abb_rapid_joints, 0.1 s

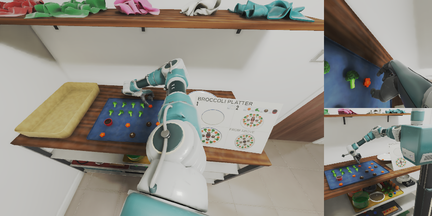R joints 65 83 -95 79 59 -90 99, 305 -633 53, -40 9 -91, -22 -98 0, 25, tips 15 20 124, 15 75 126, 6 44 74, -10 40 66, -21 39 59. Torso joints 785. Base. Head -76 48. Camera 71 -83 645, 16 -65 -75, -97 -24 0
MoveAbsJ [65.3,83.0,-95.2,79.4,59.3,-89.8,99.4], vmax, fine, tool0;
g_MoveTo 24.5;
Set_thumb [14.8,19.7,124.3];
Set_index [15.3,74.7,125.7];
Set_middle [5.8,43.8,73.9];
Set_ring [-10.2,39.7,65.7];
Set_little [-21.1,39.5,59.5];
Set_torso [785.4];
Set_base [0.0,0.0,0.0];
Set_head [-75.9,48.0];

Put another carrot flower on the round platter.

MoveAbsJ [64.7,82.2,-95.4,78.6,59.4,-89.2,99.8], vmax, fine, tool0;
g_MoveTo 25.5;
Set_thumb [14.8,18.7,124.3];
Set_index [15.2,74.6,125.6];
Set_middle [5.7,43.9,74.1];
Set_ring [-10.3,39.7,65.6];
Set_little [-20.8,39.5,59.7];
